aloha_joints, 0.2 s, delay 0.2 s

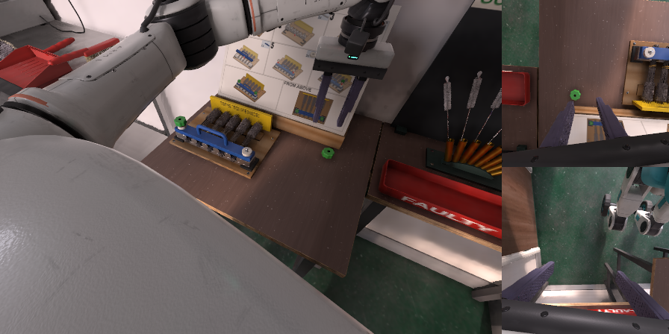R joints 117 76 -87 120 -68 112 -132, 330 -345 224, 0 0 -100, 0 100 0, 128. L joints 93 22 -80 66 -91 101 -114, 566 149 133, -2 0 -100, -38 93 1, 46. Torso joints 255. Base. Head 38 52. Camera 129 46 457, 49 38 -78, 62 -79 0
[1.617, 0.386, -1.403, 1.152, -1.594, 1.770, -1.986, 0.36, 2.046, 1.329, -1.511, 2.092, -1.194, 1.957, -2.301, 1.00, 0.255, 0.000, 0.000, 0.000, 0.663, 0.902]

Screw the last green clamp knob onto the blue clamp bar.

[1.519, 0.298, -1.452, 1.067, -1.664, 1.644, -1.977, 0.36, 2.045, 1.331, -1.511, 2.092, -1.194, 1.956, -2.302, 1.00, 0.255, 0.000, 0.000, 0.000, 0.662, 0.902]
